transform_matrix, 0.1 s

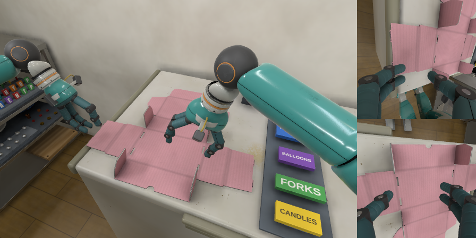R 518 -78 879, 0 31 -95, -1 95 31, 86, tips 0 -52 146, 12 51 147, -12 51 147. L 517 225 856, 0 -54 -84, 1 -84 54, 40, tips 0 29 145, 12 -28 147, -12 -28 146. Base. Camera 193 -158 1269, 70 24 -68, 32 -95 0
right matrix: -1.000 -0.009 -0.005 0.518 -0.010 0.952 0.306 -0.078 0.002 0.306 -0.952 0.879; gripper: 0.086; thumb: 0.000 -0.052 0.146; index: 0.012 0.051 0.147; middle: -0.012 0.051 0.147
left matrix: 1.000 0.007 -0.001 0.517 0.006 -0.839 -0.544 0.225 -0.004 0.544 -0.839 0.856; gripper: 0.040; thumb: 0.000 0.029 0.145; index: 0.012 -0.028 0.147; middle: -0.012 -0.028 0.146
base: 0.000 0.000 0.000

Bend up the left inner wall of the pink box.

right matrix: -1.000 -0.011 0.002 0.535 -0.010 0.987 0.160 -0.042 -0.004 0.160 -0.987 0.871; gripper: 0.100; thumb: 0.000 -0.059 0.146; index: 0.012 0.058 0.147; middle: -0.012 0.058 0.147
left matrix: 1.000 0.008 0.001 0.537 0.007 -0.840 -0.543 0.262 -0.004 0.543 -0.840 0.843; index: 0.012 -0.028 0.146; middle: -0.012 -0.028 0.147
